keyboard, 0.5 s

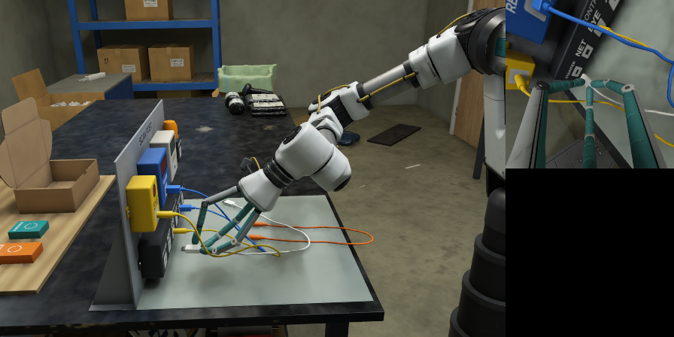R -109 466 780, -70 71 -1, 71 70 2, 10, tips 0 -18 199, 7 5 200, -7 4 200. Camera 541, -1 36 93, 100 2 0

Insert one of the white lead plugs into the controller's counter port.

> a11 f6 s2 q1 l1 x4
